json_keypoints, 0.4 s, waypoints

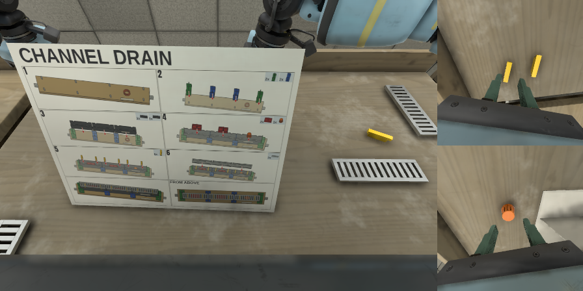R 596 -76 81, -3 21 -98, -99 -17 0, 55. L 656 445 64, 0 0 -100, -92 38 0, 35. Base. Head 0 56. Camera 206 0 413, 56 0 -83, 0 -100 0
{"right": {"points": [599.5, -101.0, 198.1, 632.2, -69.4, 81.0, 558.8, -82.1, 80.7]}, "left": {"points": [656.2, 444.6, 183.8, 630.7, 455.5, 63.9, 681.4, 434.6, 63.8]}, "base": [0.0, 0.0, 0.000], "head": [0.000, 0.978]}

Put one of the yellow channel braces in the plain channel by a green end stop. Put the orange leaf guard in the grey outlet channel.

{"right": {"points": [601.7, -104.2, 157.5, 634.3, -73.2, 40.2, 560.9, -85.9, 40.0]}, "left": {"points": [662.4, 439.6, 143.3, 636.8, 450.1, 23.3, 687.8, 430.0, 23.2]}, "head": [-0.003, 0.978]}
